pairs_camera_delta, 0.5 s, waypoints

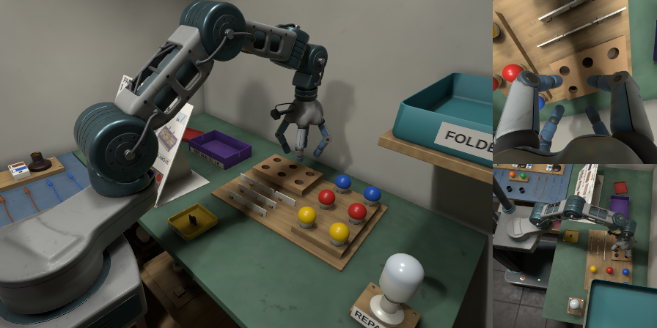R 165 -42 869, 4 85 53, 29 -52 81, 66, tips 0 -43 157, 42 0 158, 0 42 158, -43 0 157. Base. Camera 533, 3 -86 -51

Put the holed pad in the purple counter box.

position x=-7 y=+44 z=+40 rotation rx=-1.5 ry=-19.1 rz=-7.2 grip=-1 thumb thumb_x=+0 thumb_y=+0 thumb_z=+0 index index_x=+0 index_y=+0 index_z=+0 middle middle_x=+0 middle_y=+0 middle_z=+0 ring ring_x=+1 ring_y=+0 ring_z=+0 | base forward=+0 left=+0 turn_left=+0.0
